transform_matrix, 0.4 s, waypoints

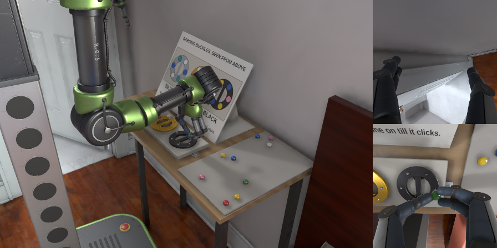R 361 -102 56, 0 -1 -100, 25 -97 1, 8, tips 0 -13 130, 12 13 131, -12 12 131. L 451 762 259, 41 63 -66, -16 -66 -73, 126, tips 0 75 145, 12 -74 147, -12 -74 147. Base. Camera -102 -991 749, 38 75 -54, 89 -45 -1
right matrix: 0.967 0.253 -0.001 0.361 0.253 -0.967 -0.010 -0.102 -0.004 0.009 -1.000 0.056; gripper: 0.008; thumb: 0.000 -0.013 0.130; index: 0.012 0.013 0.131; middle: -0.012 0.012 0.131
left matrix: 0.895 -0.162 0.415 0.451 -0.410 -0.664 0.626 0.762 0.174 -0.730 -0.661 0.259; gripper: 0.126; thumb: 0.000 0.075 0.145; index: 0.012 -0.074 0.147; middle: -0.012 -0.074 0.147
base: 0.000 0.000 0.000

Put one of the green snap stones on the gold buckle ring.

right matrix: 0.958 0.288 -0.002 0.317 0.288 -0.958 -0.002 0.024 -0.002 0.001 -1.000 0.056; gripper: 0.005; thumb: 0.000 -0.012 0.129; index: 0.012 0.011 0.130; middle: -0.012 0.010 0.130
left matrix: 0.895 -0.162 0.415 0.452 -0.410 -0.663 0.627 0.762 0.174 -0.731 -0.660 0.259
